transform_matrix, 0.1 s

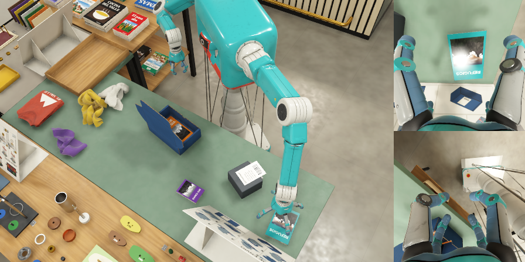R 255 -154 136, 3 6 -100, -65 76 3, 53, tips 0 -33 123, 34 0 123, 0 33 123, -33 0 123. L 108 750 102, 0 1 -100, -99 13 0, 126, tips 0 90 112, 90 0 112, 0 -90 112, -90 0 112. Base. Camera 493 1189 1501, -12 -56 -82, -94 32 -8
right matrix: -0.760 -0.649 0.028 0.255 -0.647 0.761 0.059 -0.154 -0.059 0.027 -0.998 0.136; gripper: 0.053; thumb: 0.000 -0.033 0.123; index: 0.034 0.000 0.123; middle: 0.000 0.033 0.123; ring: -0.033 0.000 0.123
left matrix: -0.132 -0.991 0.003 0.108 -0.991 0.132 0.006 0.750 -0.006 -0.002 -1.000 0.102; gripper: 0.126; thumb: 0.000 0.090 0.112; index: 0.090 0.000 0.112; middle: 0.000 -0.090 0.112; ring: -0.090 0.000 0.112
base: 0.000 0.000 0.000

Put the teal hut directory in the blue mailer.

left matrix: -0.046 -0.999 0.002 0.098 -0.999 0.046 0.014 0.777 -0.014 -0.001 -1.000 0.101
